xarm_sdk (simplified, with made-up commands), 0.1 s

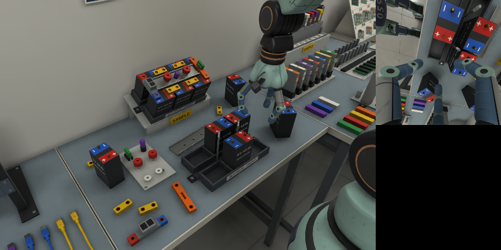R 307 -115 153, 0 2 -100, 96 -27 0, 70, tips 0 -43 146, 37 22 146, -37 21 146. Base. Camera -11 444 584, 59 -52 -62, -67 -74 -1
arm.set_servo_cartesian([306.7, -115.3, 152.7, -179.8, -1.3, 74.1])
arm.set_gripper_position(418)
arm.move_thumb(0.0, -43.1, 146.2)
arm.move_index(37.4, 21.8, 146.4)
arm.move_middle(-36.7, 21.4, 146.4)
base.move(0.0, 0.0, 0.0)

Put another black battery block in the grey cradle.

arm.set_servo_cartesian([309.1, -167.1, 148.7, -179.9, -0.6, 87.1])
arm.set_gripper_position(420)
arm.move_thumb(0.0, -43.2, 146.1)
arm.move_index(37.3, 22.0, 146.1)
arm.move_middle(-36.7, 21.2, 146.5)
